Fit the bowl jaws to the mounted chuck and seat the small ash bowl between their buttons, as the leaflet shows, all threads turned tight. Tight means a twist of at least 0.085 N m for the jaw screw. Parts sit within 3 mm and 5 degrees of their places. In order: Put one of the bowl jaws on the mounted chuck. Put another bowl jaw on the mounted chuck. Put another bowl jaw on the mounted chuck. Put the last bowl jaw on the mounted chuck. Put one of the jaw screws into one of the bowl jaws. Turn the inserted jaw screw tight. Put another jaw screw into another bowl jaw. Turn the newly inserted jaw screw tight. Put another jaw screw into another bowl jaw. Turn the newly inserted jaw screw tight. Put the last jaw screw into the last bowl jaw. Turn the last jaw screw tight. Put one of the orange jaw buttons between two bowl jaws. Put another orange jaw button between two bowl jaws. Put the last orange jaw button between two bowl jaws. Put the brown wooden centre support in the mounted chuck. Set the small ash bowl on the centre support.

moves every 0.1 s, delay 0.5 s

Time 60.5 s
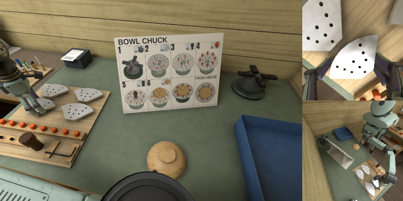C547 R373608347499600500558500419098e408559264 E496547

R544470459500489499500
R550473462499488499500
R553474465499488498500
R556476470499488498500
R559478473499488498500
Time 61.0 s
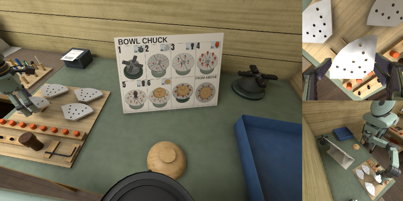C547 R379595336499600501563501422098e408552252 E496547

R562480477499487498500e509489481
R562481481499487499500e505495490
R563482485499487499500e502496499
R565483489500486498500e499497508
R566484493500486498500e496497520
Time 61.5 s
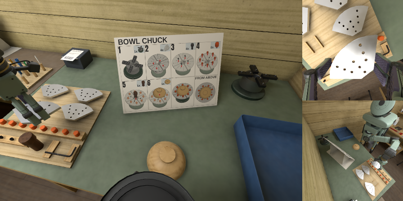C547 R406581317498600501578502437098e413542229 E496547

R566486496499487498500e495495531
R567487501499487499500e495493543
R567488504500487499500e495496557
R567489507500488498500e499497568
R567490511500488498500e506495577
